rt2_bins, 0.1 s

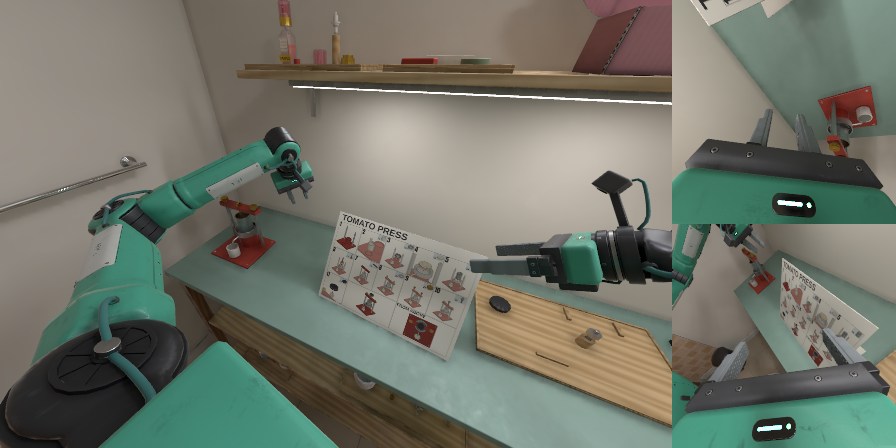R 510 -15 385, 13 81 -58, 91 -33 -25, 110. L 594 513 300, 38 19 -91, -81 55 -22, 34. Base. Camera 128 53 656, 67 45 -58, 56 -83 0

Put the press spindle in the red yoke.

0 128 128 128 128 128 128 0 128 128 128 128 128 128 176 135 106 128
